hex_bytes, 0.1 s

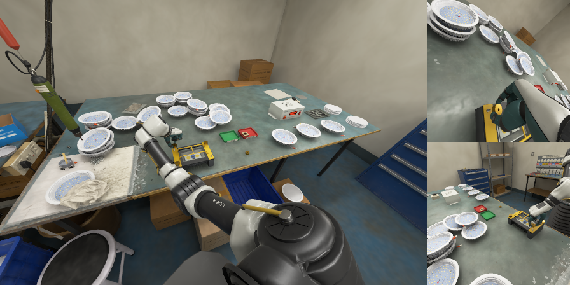R -195 532 584, 4 100 0, 26 -1 96, 10, tips 16 30 124, 15 64 125, 6 45 63, -10 43 57, -22 42 51. Base. Head -45 38. Camera 643, 3 66 75, 100 -5 0

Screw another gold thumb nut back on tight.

81F8088067E4742801FFF800800800800800800800800800800800800800800800800800800800800
